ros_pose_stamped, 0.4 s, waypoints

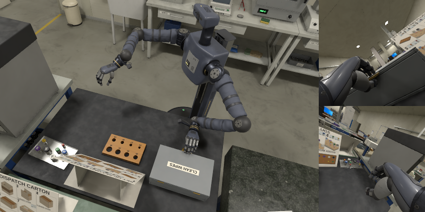R 714 -69 1074, 39 19 -90, 91 3 40, 30, tips 15 24 125, 21 69 126, 4 69 125, -12 70 122, -27 72 109. L 404 482 900, 58 63 -51, -35 -38 -86, 18, tips 15 -31 125, 21 -63 126, 4 -64 126, -12 -63 122, -28 -65 109. Base. Camera 857 894 2005, -32 -55 -77, -90 43 6
right_pose: {position: {x: 0.7137, y: -0.0695, z: 1.0736}, orientation: {x: 0.665, y: 0.713, z: 0.208, w: 0.081}}
right_gripper: {position: 0.0295}
right_thumb: {thumb_x: 0.0151, thumb_y: 0.0245, thumb_z: 0.1245}
right_index: {index_x: 0.0210, index_y: 0.0690, index_z: 0.1256}
right_middle: {middle_x: 0.0041, middle_y: 0.0690, middle_z: 0.1253}
right_ring: {ring_x: -0.0124, ring_y: 0.0697, ring_z: 0.1219}
right_little: {little_x: -0.0274, little_y: 0.0717, little_z: 0.1087}
left_pose: {position: {x: 0.4040, y: 0.4824, z: 0.8999}, orientation: {x: -0.810, y: 0.315, z: -0.179, w: 0.460}}
left_gripper: {position: 0.0177}
left_thumb: {thumb_x: 0.0148, thumb_y: -0.0306, thumb_z: 0.1246}
left_index: {index_x: 0.0209, index_y: -0.0629, index_z: 0.1258}
left_middle: {middle_x: 0.0035, middle_y: -0.0637, middle_z: 0.1259}
left_ring: {ring_x: -0.0122, ring_y: -0.0634, ring_z: 0.1217}
left_little: {little_x: -0.0278, little_y: -0.0652, little_z: 0.1095}
base: {forward: 0.0000, left: 0.0000, turn_left: 0.000}

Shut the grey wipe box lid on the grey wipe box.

right_pose: {position: {x: 0.7150, y: -0.0678, z: 1.0729}, orientation: {x: 0.665, y: 0.713, z: 0.207, w: 0.081}}
right_gripper: {position: 0.0294}
right_thumb: {thumb_x: 0.0154, thumb_y: 0.0250, thumb_z: 0.1246}
right_index: {index_x: 0.0213, index_y: 0.0685, index_z: 0.1256}
right_middle: {middle_x: 0.0041, middle_y: 0.0687, middle_z: 0.1253}
right_ring: {ring_x: -0.0124, ring_y: 0.0697, ring_z: 0.1218}
right_little: {little_x: -0.0273, little_y: 0.0712, little_z: 0.1088}
left_pose: {position: {x: 0.4033, y: 0.4827, z: 0.9013}, orientation: {x: -0.814, y: 0.318, z: -0.177, w: 0.454}}
left_gripper: {position: 0.0215}
left_thumb: {thumb_x: 0.0147, thumb_y: -0.0270, thumb_z: 0.1244}
left_index: {index_x: 0.0209, index_y: -0.0666, index_z: 0.1249}
left_middle: {middle_x: 0.0043, middle_y: -0.0627, middle_z: 0.1237}
left_ring: {ring_x: -0.0122, ring_y: -0.0673, ring_z: 0.1217}
left_little: {little_x: -0.0278, little_y: -0.0688, little_z: 0.1095}
base: {forward: 0.0000, left: 0.0000, turn_left: -0.001}
